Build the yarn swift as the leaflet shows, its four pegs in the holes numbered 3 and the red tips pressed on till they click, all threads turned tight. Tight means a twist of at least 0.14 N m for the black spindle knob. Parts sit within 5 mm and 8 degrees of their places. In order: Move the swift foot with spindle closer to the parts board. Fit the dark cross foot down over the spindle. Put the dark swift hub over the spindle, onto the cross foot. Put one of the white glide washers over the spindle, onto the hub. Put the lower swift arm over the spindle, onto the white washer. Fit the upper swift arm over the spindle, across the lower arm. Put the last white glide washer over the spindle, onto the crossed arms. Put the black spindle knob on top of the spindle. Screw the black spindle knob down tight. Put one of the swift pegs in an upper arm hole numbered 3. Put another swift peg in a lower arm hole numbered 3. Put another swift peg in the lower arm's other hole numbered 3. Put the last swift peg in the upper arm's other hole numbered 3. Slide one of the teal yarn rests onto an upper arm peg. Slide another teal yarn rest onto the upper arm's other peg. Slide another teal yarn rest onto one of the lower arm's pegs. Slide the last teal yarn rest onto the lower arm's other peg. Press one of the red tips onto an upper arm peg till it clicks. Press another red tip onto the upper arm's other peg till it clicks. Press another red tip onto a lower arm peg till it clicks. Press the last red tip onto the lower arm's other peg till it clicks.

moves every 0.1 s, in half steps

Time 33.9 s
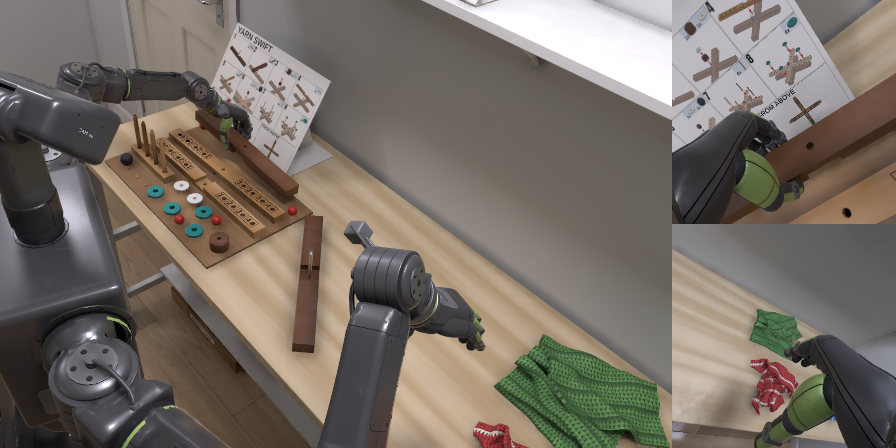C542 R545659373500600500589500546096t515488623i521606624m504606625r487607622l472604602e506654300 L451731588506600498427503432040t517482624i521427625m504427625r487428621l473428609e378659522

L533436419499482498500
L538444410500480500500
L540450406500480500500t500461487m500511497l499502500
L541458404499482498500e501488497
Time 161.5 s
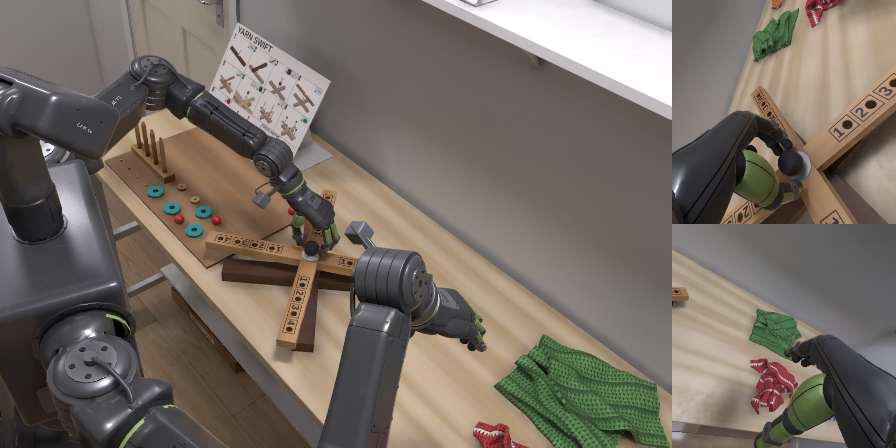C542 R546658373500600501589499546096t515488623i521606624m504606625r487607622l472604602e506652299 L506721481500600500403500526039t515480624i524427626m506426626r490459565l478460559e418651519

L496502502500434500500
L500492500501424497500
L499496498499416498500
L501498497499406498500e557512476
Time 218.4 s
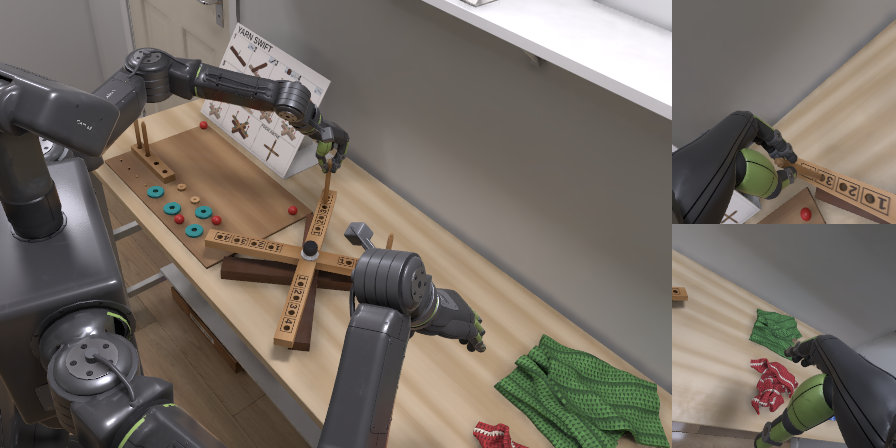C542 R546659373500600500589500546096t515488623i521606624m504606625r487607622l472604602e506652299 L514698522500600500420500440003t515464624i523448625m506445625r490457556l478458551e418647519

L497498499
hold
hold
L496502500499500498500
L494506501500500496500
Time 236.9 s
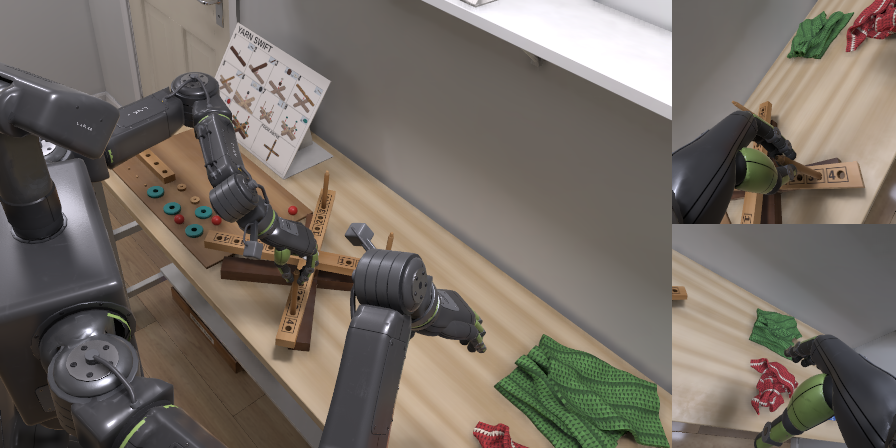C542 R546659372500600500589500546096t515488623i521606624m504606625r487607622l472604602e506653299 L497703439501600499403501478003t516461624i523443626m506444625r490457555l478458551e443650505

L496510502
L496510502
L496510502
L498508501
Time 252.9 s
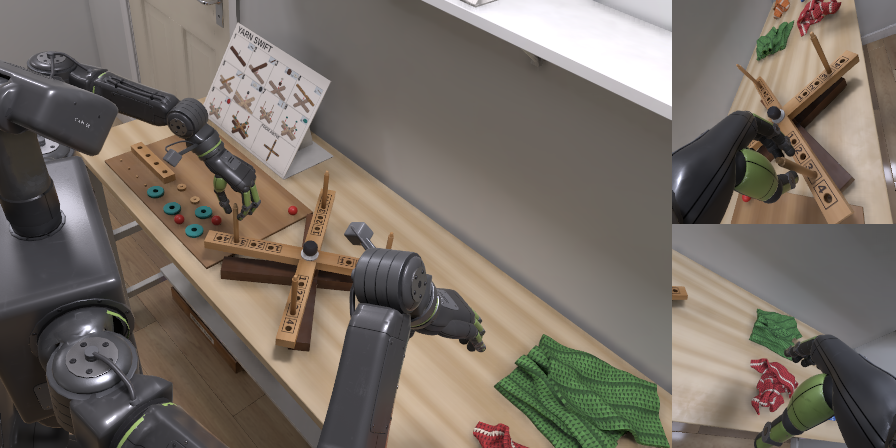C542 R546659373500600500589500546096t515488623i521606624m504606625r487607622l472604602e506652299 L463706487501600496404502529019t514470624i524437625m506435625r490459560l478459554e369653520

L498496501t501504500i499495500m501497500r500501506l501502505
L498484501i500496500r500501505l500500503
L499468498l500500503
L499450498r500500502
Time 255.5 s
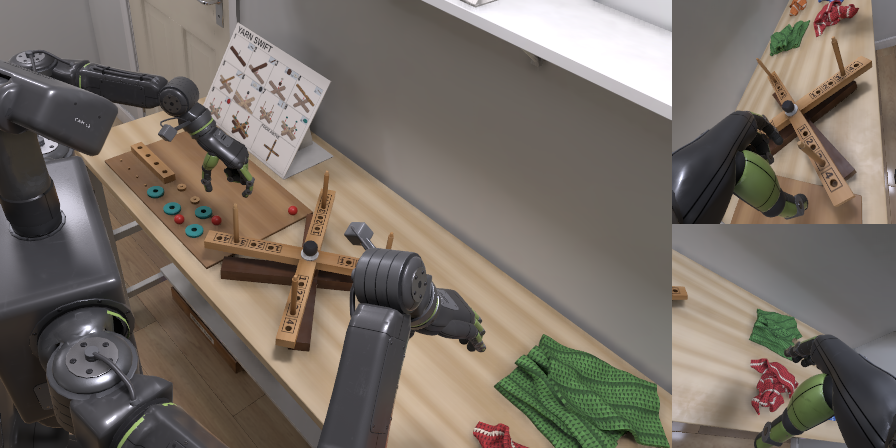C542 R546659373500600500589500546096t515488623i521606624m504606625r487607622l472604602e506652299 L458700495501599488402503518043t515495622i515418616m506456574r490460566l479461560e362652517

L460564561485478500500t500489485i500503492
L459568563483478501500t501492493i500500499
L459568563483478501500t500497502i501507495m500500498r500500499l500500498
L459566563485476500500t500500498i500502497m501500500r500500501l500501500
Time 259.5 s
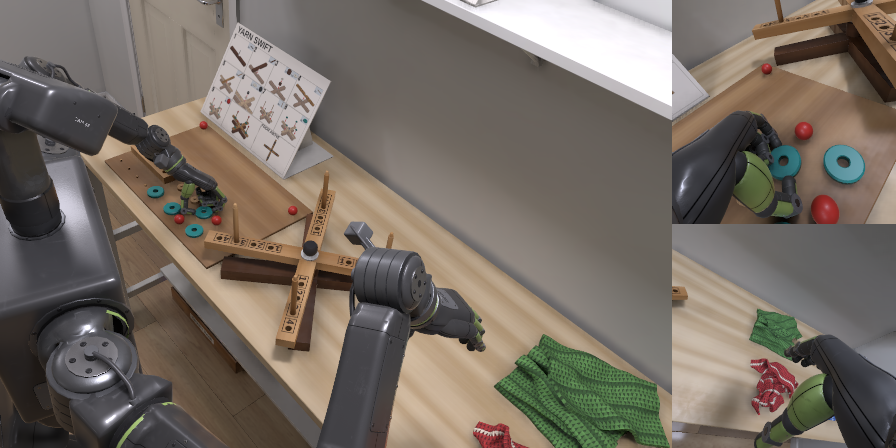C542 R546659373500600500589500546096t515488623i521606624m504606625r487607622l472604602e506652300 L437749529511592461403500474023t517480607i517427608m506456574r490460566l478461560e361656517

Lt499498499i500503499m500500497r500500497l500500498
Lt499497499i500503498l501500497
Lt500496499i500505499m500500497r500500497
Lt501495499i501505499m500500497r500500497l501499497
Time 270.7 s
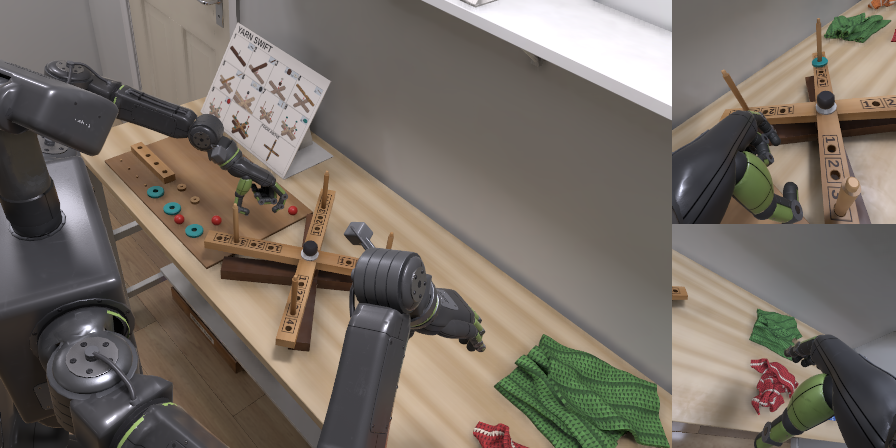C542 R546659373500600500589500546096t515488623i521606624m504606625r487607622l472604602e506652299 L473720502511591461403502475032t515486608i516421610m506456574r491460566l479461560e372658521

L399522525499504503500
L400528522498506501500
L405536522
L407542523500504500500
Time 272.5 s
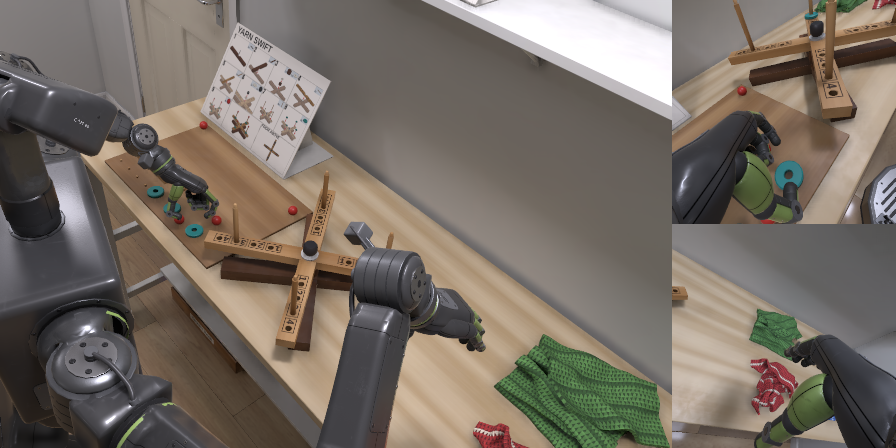C542 R546659373500600500589500546096t515488623i521606624m504606625r487607622l472604602e506653300 L435737511509591460402501479032t515486608i516421610m506456574r491460566l479461560e349650511

L498510501
L498522501
L500532500
L501536502
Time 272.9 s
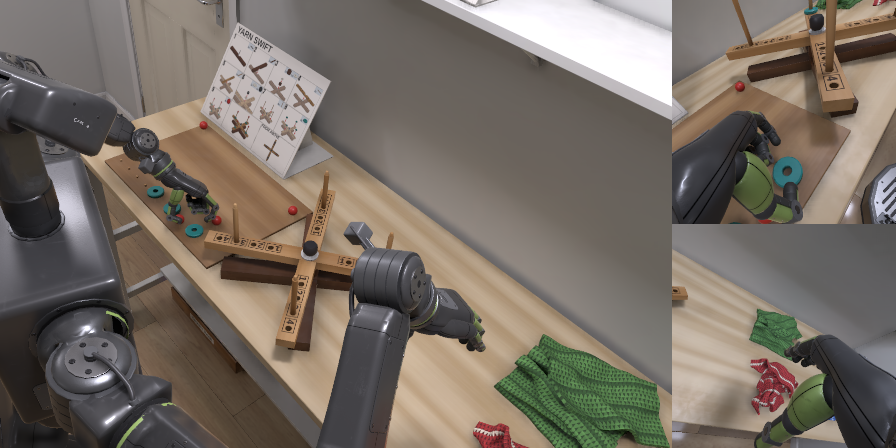C542 R545659373500600500589500546096t515488623i521606624m504606625r487607622l472604602e506653300 L435741511509591460402501479032t515486608i516421610m506456574r491460566l479461560e351652512

L500534500
L500528500
L499520498
L497512499
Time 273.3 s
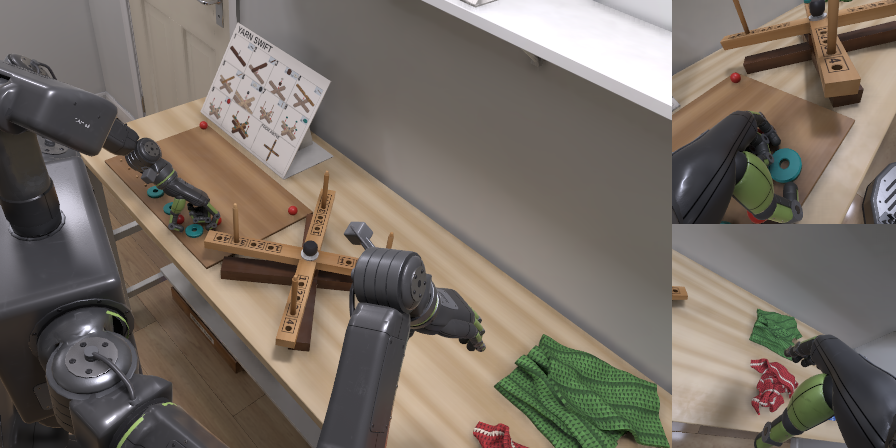C542 R546659373500600500589500546096t515488623i521606624m504606625r487607622l472604602e506653300 L435748512509591460402501479032t515486608i516421610m506456574r491460566l479461560e355654514

hold
L499500498
Lt500496498i500504498
Lt501495498
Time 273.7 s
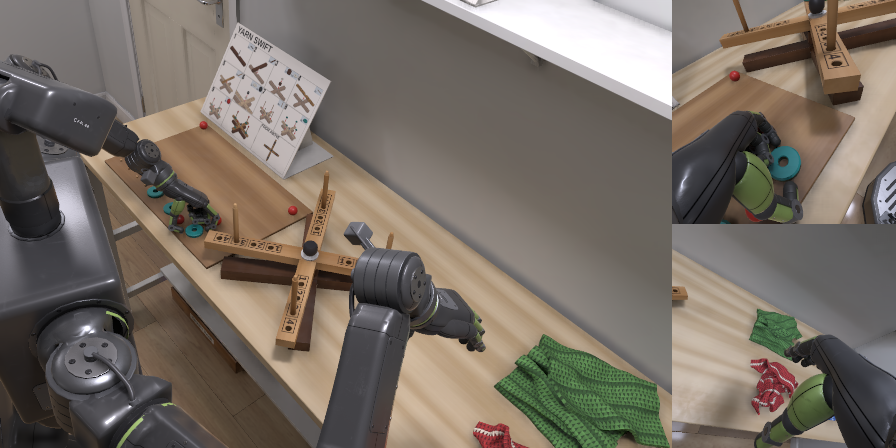C542 R545659373500600500589500546096t515488623i521606624m504606625r487607622l472604602e506653300 L435749512509591460402501479030t516484607i516423609m506456574r491460566l479461560e355654514

hold
Lt501495499i501505499
Li501505500
Li501505500
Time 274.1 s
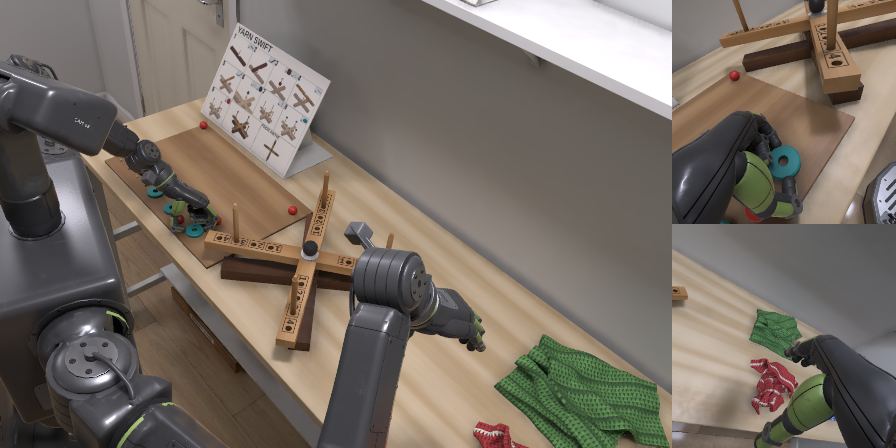C542 R546659373500600500589500546096t515488623i521606624m504606625r487607622l472604602e506653300 L435749512509591460402500479023t517480606i517427608m506456574r491460566l479461560e355654514

Lt499500500i500501499
Lt499497499i500503498m500500497r499500498l500500498
Lt500497499r500500497l501500497
Lt501495499i501504499m500500497
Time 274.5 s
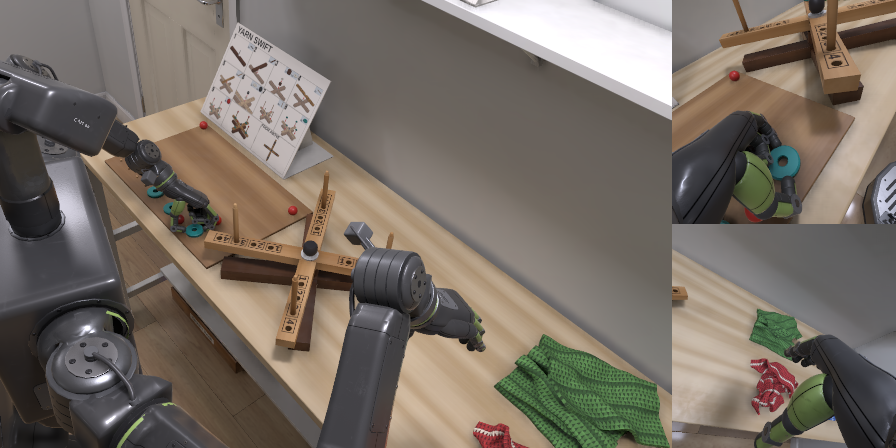C542 R546659373500600500589500546096t515488623i521606624m504606625r487607622l472604602e506653300 L435749512509591460402501479023t516479606i517427607m506456572r490460563l479461558e355654514

Li501505499m500500497r500500497l501499497
Lm500500497r500500497
Lm500500497l500500498
L499496498t500495499m500500497r500500497l500500498
L499480498
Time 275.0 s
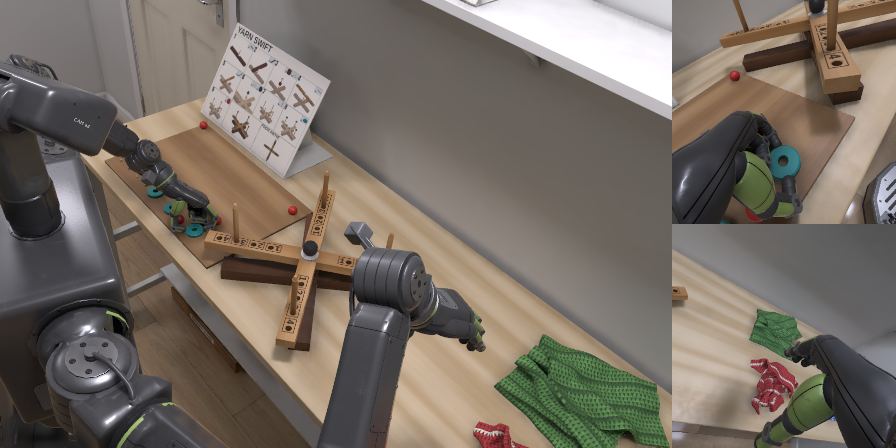C542 R546659373500600500589500546096t515488623i521606624m504606625r487607622l472604602e506653300 L435749512509591460402500479022t517479606i517427607m506456568r491460560l479461555e355654514

L499460498m500500497r500499497l500499498
L500436496
L505416491m500500497l500499498
L511402486
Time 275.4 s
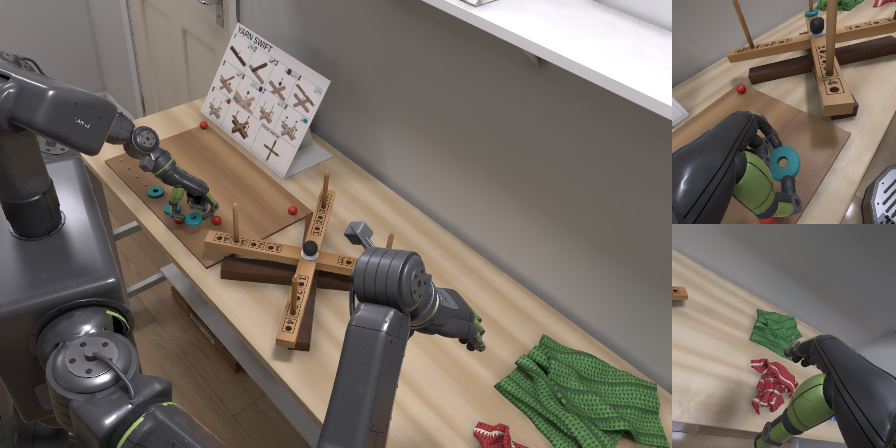C542 R546659373500600500589500546096t515488623i521606624m504606625r487607622l472604602e506653300 L435736511509591460402501479022t516479606i517428607m506456565r491459557l479460552e349650511

L518396483t501495499m500499498r499499499l500499499
L523394478
L526396475
L533398471r500498499l500499499
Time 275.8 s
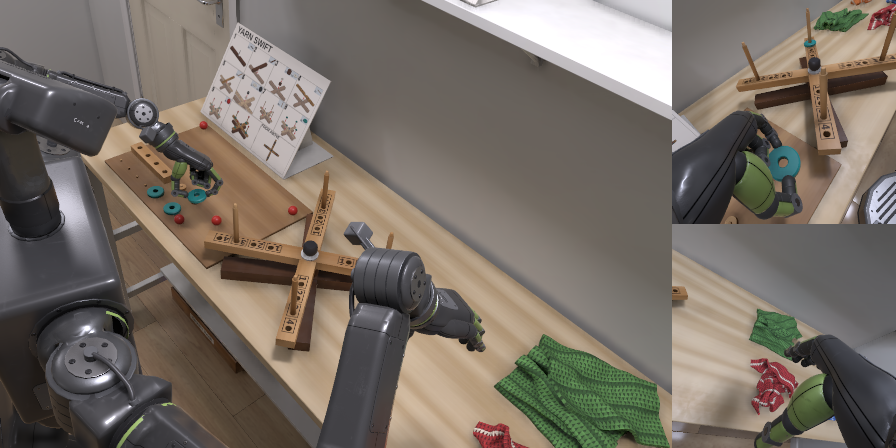C542 R545659373500600500589500546096t515488623i521606624m504606625r487607622l472604602e506653300 L440714507509592461402501480023t517479607i517428607m506455563r490458557l478459551e344646507

L541406465
L556432450
L571460439
L574482437
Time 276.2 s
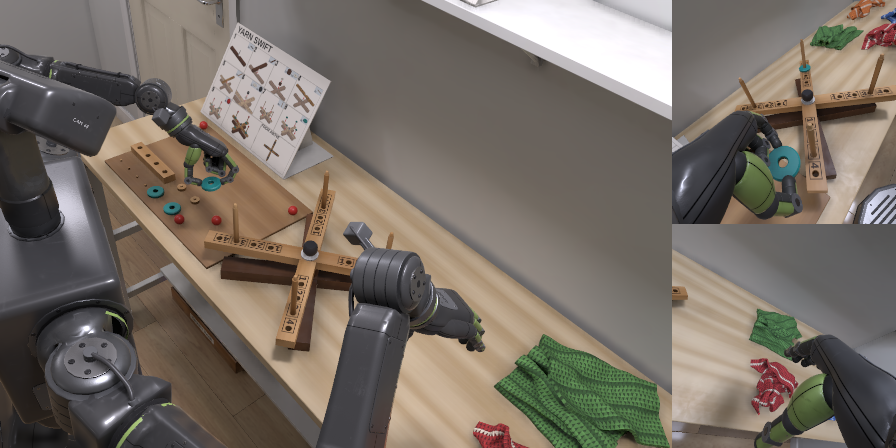C542 R545659373500600500589500546096t515488623i521606624m504606625r487607622l472604602e506653300 L449700498508592461402501480023t517479607i517428607m506455563r490457556l478458551e349647511

L570494441
L551498454
L532498470499500498500
L513498485
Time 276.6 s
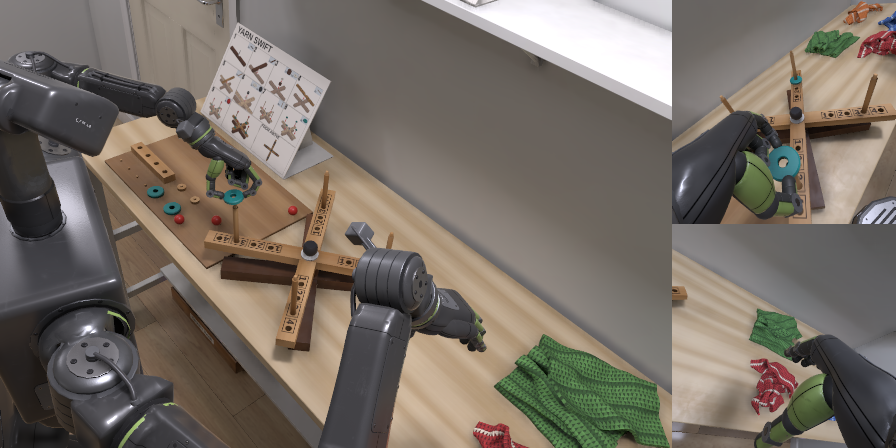C542 R546659373500600500589500546096t515488623i521606624m504606625r487607622l472604602e506653300 L463699487508591460402500481023t517479607i517428607m506455563r490457556l478458551e361653517

L501498493
hold
hold
hold
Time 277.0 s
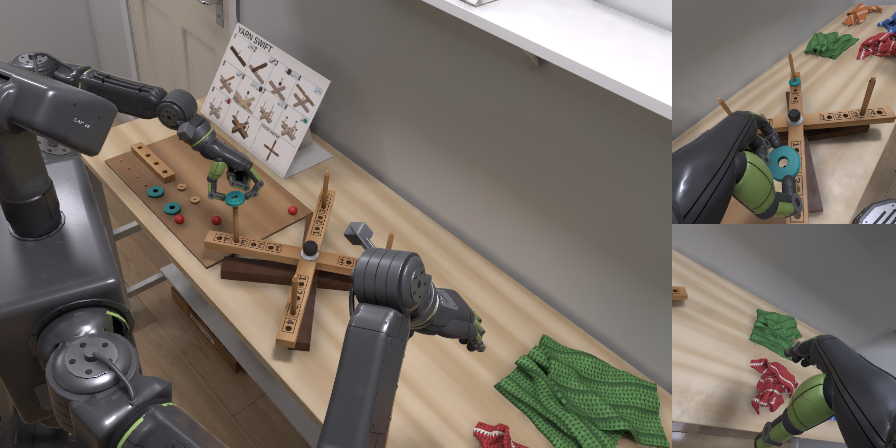C542 R546659373500600500589500546096t515488623i521606624m504606625r487607622l472604602e506653300 L464699486508591460402501481023t517479607i517428607m506455563r490457556l478458551e362653517

hold
L498500501
L498504501498500501500
L498508501
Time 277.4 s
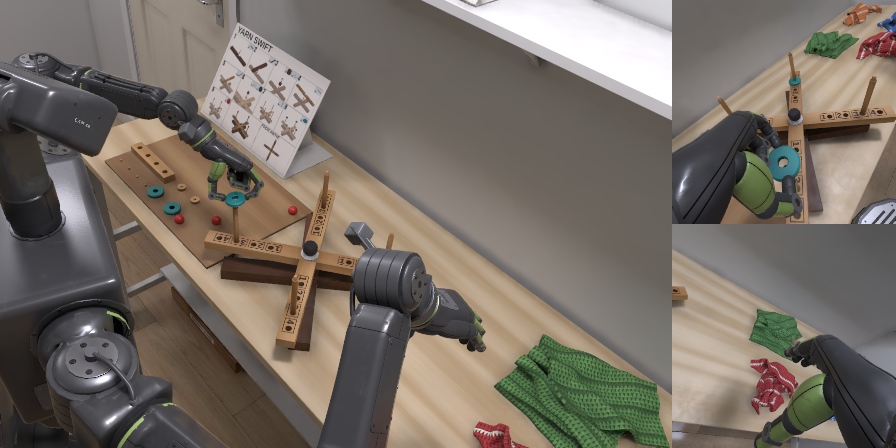C542 R546659373500600500589500546096t515488623i521606624m504606625r487607622l472604602e506653300 L464700486508591459402500481023t517479607i517428607m506455563r490457556l478458551e362653517

L497510499
L497510499
L499510498
L499510498
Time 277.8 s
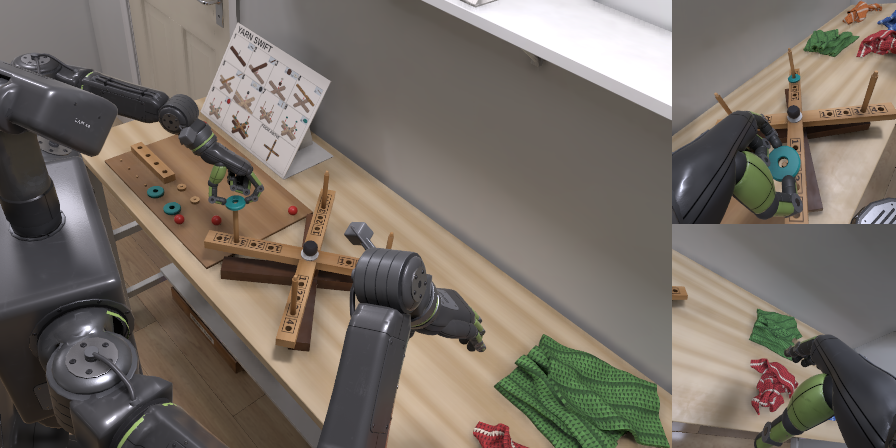C542 R546659373500600500589500546096t515488623i521606624m504606625r487607622l472604602e506653300 L464702486508591459402500481023t517479607i517428607m506455563r490457556l478458551e362654518

L497510499
L497510499501500502500
L497510499t501495498i500504500
L499510498
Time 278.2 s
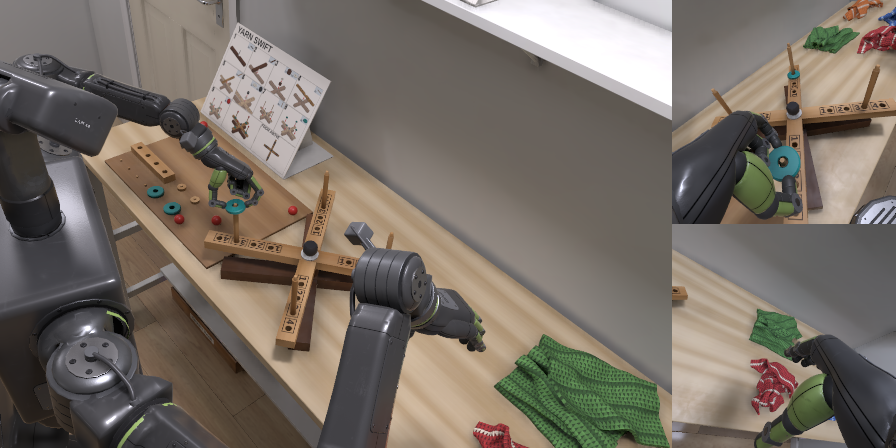C542 R546659373500600500589500546096t515488623i521606624m504606625r487607622l472604602e506653300 L464705486507591459402499481023t517479607i517428608m506455563r490457556l478458551e363654518

L499508498
L499506498
hold
L497500499
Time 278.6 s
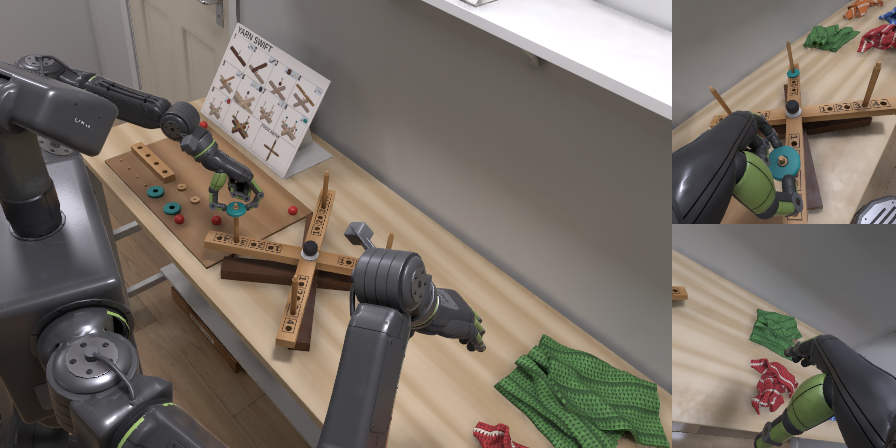C542 R546659373500600500589500546096t515488623i521606624m504606625r487607622l472604602e506653300 L464706486507591459402499481023t517479606i516427608m506455563r490457556l478458551e363654518

hold
hold
L498508501
L497520499
L499530498
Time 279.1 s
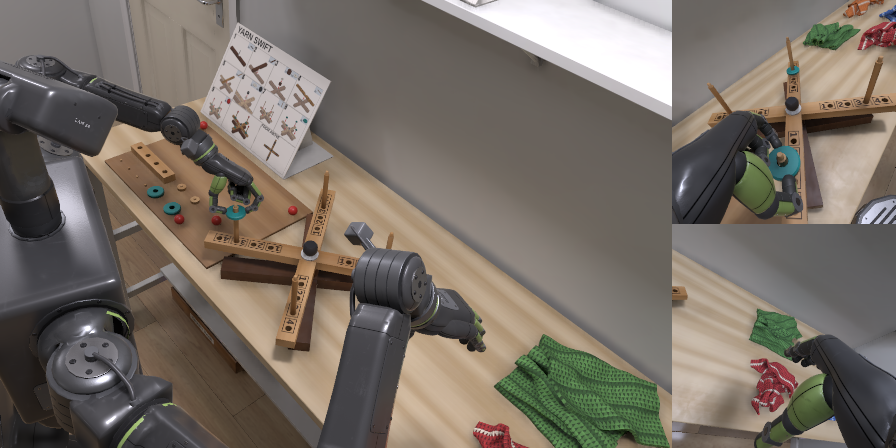C542 R546659373500600500589500546096t515488623i521606624m504606625r487607622l472604602e506653300 L464710486507591459402499481023t517479606i516427608m506455563r490457556l478458551e363655518

L499538498
L497546499
L497550499
L499550498
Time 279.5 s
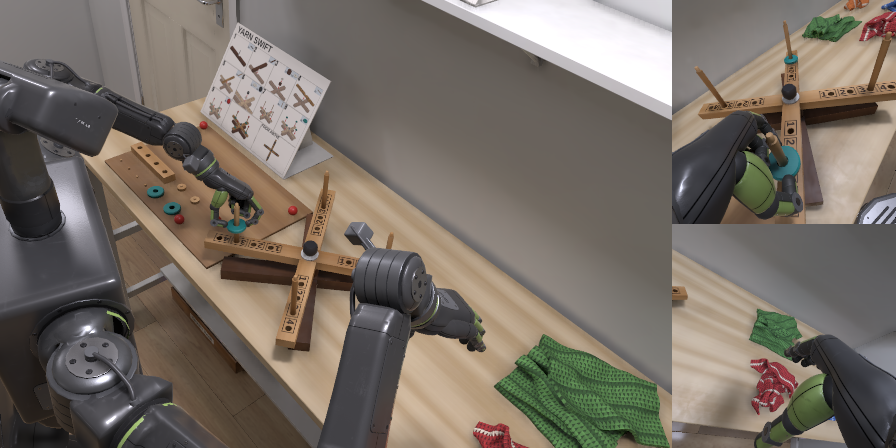C542 R546659373500600500589500546096t515488623i521606624m504606625r487607622l472604602e506653300 L464720487507591459402499481023t517479606i516427608m506455563r490457556l478458551e365657519

L499546498499498498500
L497538499
L497530499e511502504
L497520499
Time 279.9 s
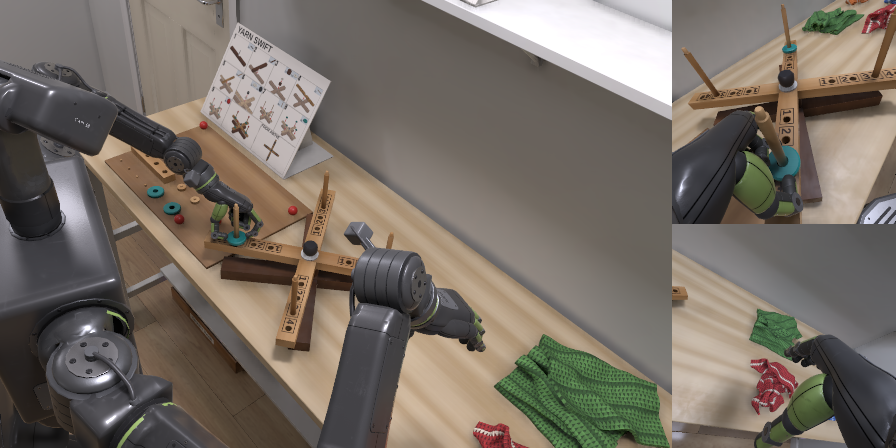C542 R546659373500600500589500546096t515488623i521606624m504606625r487607622l472604602e506652300 L464728487508591458402500480023t517479606i516427608m506455563r490457556l478458551e367659519

L500510500t500497499i500504499
L497506499t500499500i500501500
Lt500501500i500499500
Lt499503500i499497500
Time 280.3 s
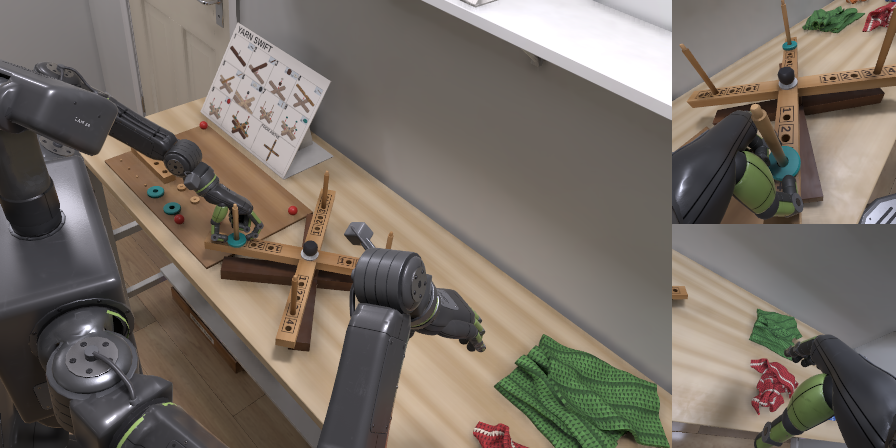C542 R546659373500600500589500546096t515488623i521606624m504606625r487607622l472604602e506652299 L464729487508591459402500480024t517479606i516426608m506455563r490457556l478458551e368659519

L499498498t498505501i499495500
Lt499506501i500495499m500501505r500502504l500502503
Lt500503500i500497499m500501506r500501503l500501503
Lt500501500m500500506r500502507l501502506
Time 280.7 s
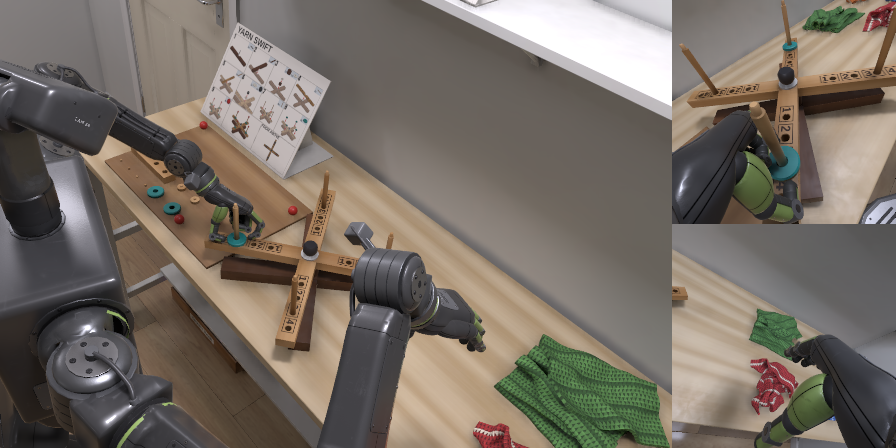C542 R546659373500600500589500546096t515488623i521606624m504606625r487607622l472604602e506652299 L464729487508591459402500480031t516485607i516421608m506456567r490458559l478459553e368659519

Lm500500506r500500504l500501503
Lm500500506r500500504l501502504
Lr500500502l501501503
Lr500500502
Lr500500502l500500502
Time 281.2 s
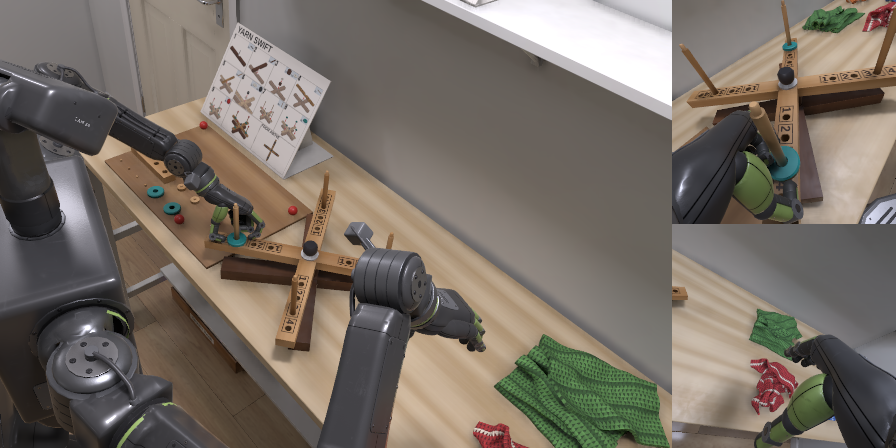C542 R546659373500600500589500546096t515488623i521606624m504606625r487607622l472604602e506652299 L464729487508591459402500480031t516485607i516421607m506456574r490459564l479461559e368659519

L498496501t499502501i499499502r500500502
L496486511r500501501
L492472526r500501501
L480462547t500500501
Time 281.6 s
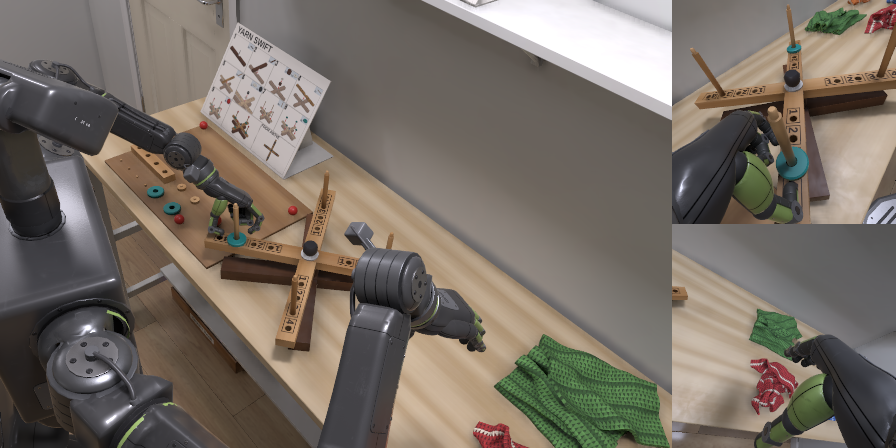C542 R546659373500600500589500546096t515488623i521606624m504606625r487607622l472604602e506652299 L463726490508591459402500480033t515486608i515420609m506456574r490459566l478461559e366658519

L471458562500498500500
L468472555500486500500
L466494536500472500500
L459510530500464500500
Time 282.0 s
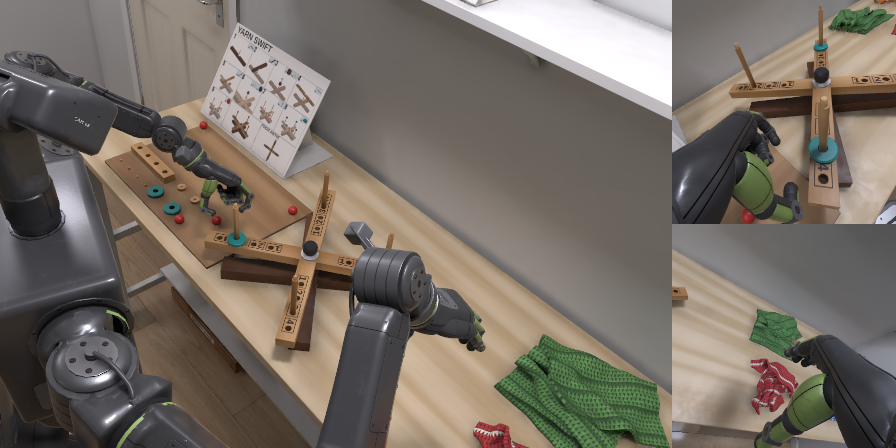C542 R545659373500600500589500546096t515488623i521606624m504606625r487607622l472604602e506652299 L456722501514591460406500466033t515486609i515420609m506456574r490460566l478461559e357652515

L452514533500462500500
L448516535500462500500
L446518536500462500500
L446518536500462500500
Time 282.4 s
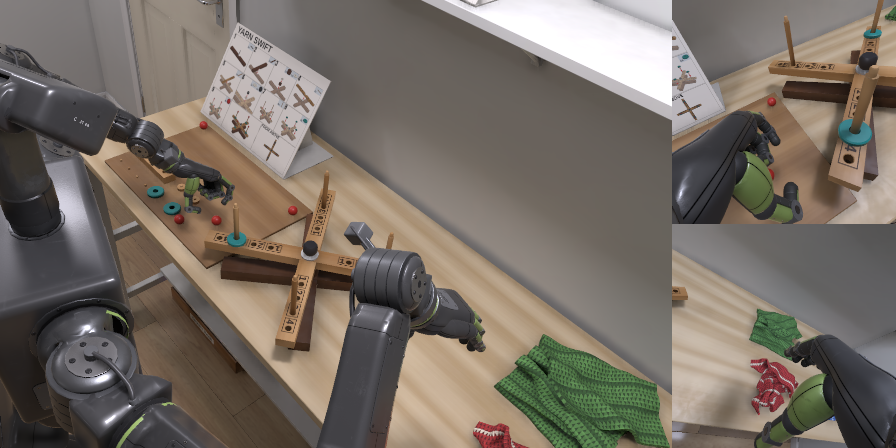C542 R546659373500600500589500546096t515488623i521606624m504606625r487607622l472604602e506652299 L445726509524591465419499441033t515486609i515420609m506456574r490460566l478461559e349646511

L447518538501462502500e461498474
L449516537503462501500e458508471
L449516537502462499500e462516469
L448516535500462500500
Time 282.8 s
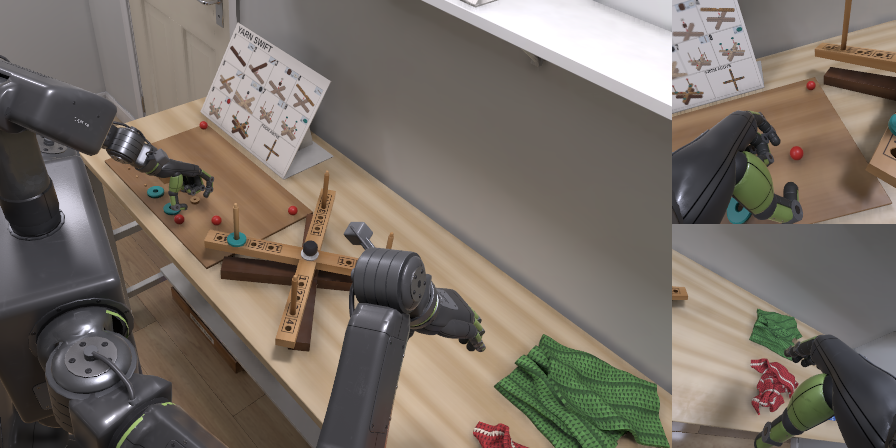C542 R545659373500600500589500546096t515488623i521606624m504606625r487607622l472604602e506652299 L435730517533591474439499421033t515486609i515420609m506456574r490460566l478461559e341647504

L446518536501460502500
L448516535501460502500
L449518537500462500500
L452516533500466500500
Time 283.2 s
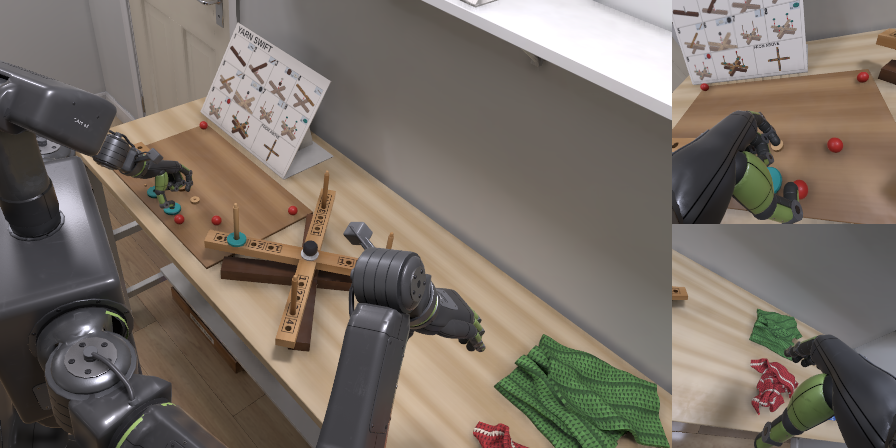C542 R545659373500600500589500546096t515488623i521606624m504606625r487607622l472604602e506653300 L424734526539591483464498407033t515486609i515420609m506456574r490460566l478461559e334651498

L456514529503468501500
L468510521503476501500
L480506514501484502500
L490502507
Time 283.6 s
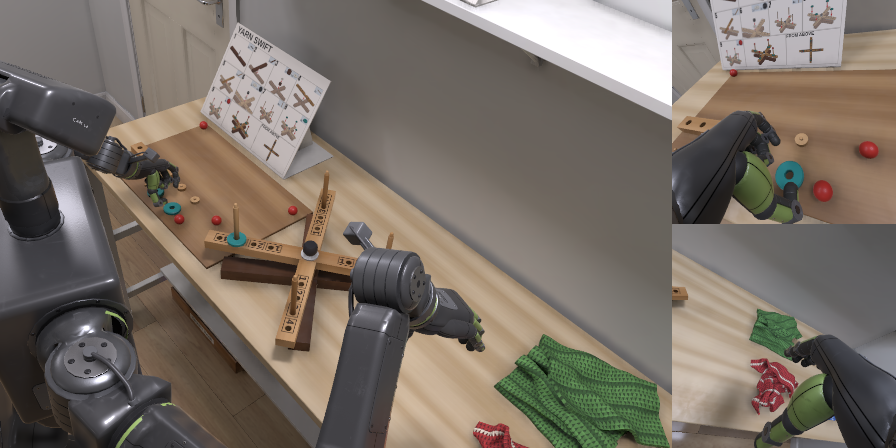C542 R545659373500600500589500546096t515488623i521606624m504606625r487607622l472604602e506653300 L418737530540591490479499402033t515486609i515420609m506456574r490460566l478461559e331654495

L496500502500498500500
hold
hold
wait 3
L503498501
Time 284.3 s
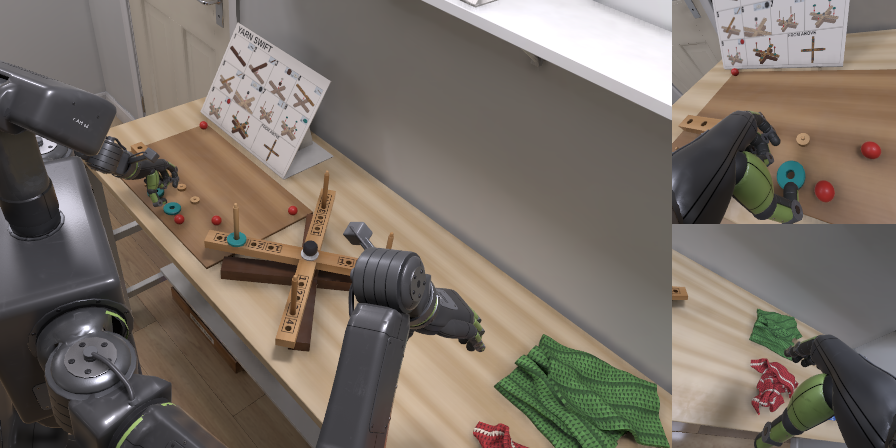C542 R545659373500600500589500546096t515488623i521606624m504606625r487607622l472604602e506653300 L418737530540591490479499402033t515486609i515420609m506456574r490460566l478461559e331654494

hold
L500498500
hold
hold
L499510498
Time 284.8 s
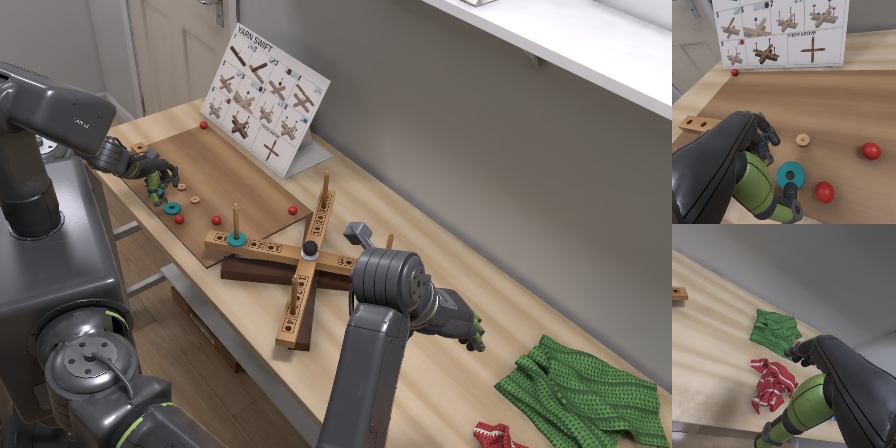C542 R545659373500600500589500546096t515488623i521606624m504606625r487607622l472604602e506653300 L418737530540591490479499402033t515486609i515420609m506456574r490460566l478461559e331654495

L499524498
L499532498
L499536498e506528504
L500536500
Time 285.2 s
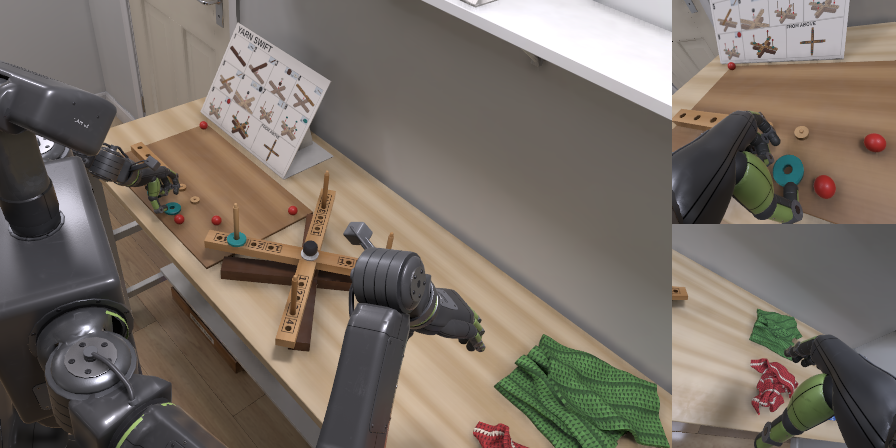C542 R545659373500600500589500546096t515488623i521606624m504606625r487607622l472604602e506653300 L418744530540591490479499402033t515486609i515420609m506456574r490460566l478461559e332658496

L500530500
L497522499
L499514498
hold
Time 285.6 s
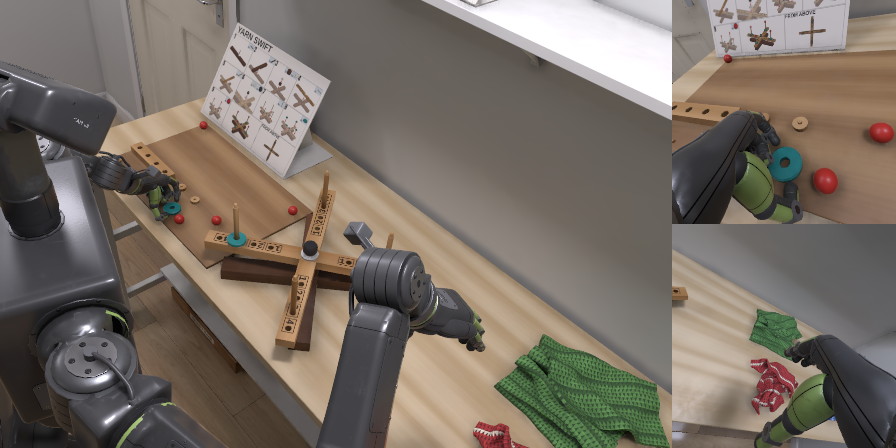C542 R545659373500600500589500546096t515488623i521606624m504606625r487607622l472604602e506653300 L418749530541591490479499402033t515486609i515420609m506456574r490460566l478461559e333661497

hold
hold
Lt501495498i501505498
hold
hold
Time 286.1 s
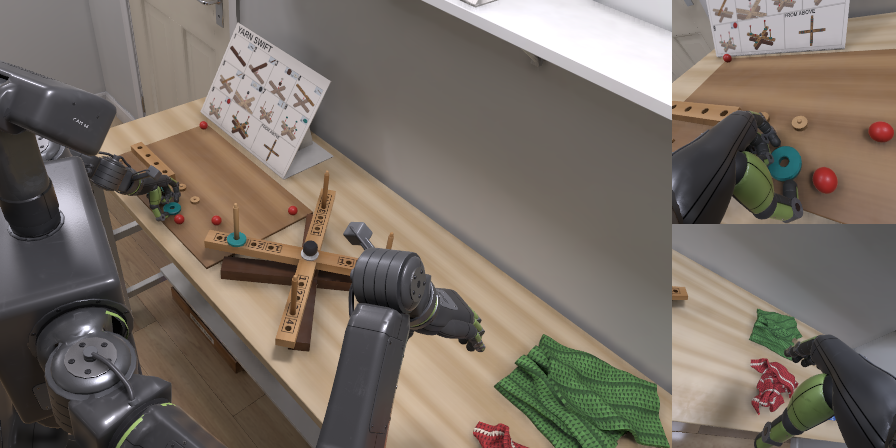C542 R545659373500600500589500546096t515488623i521606624m504606625r487607622l472604602e506653300 L418749530540591490479498402027t516482607i516424608m506456574r490460566l478461559e333661497

Lt501495499i501505499
Lt500496500i500505500
L499498498
Lt499501500i500501500
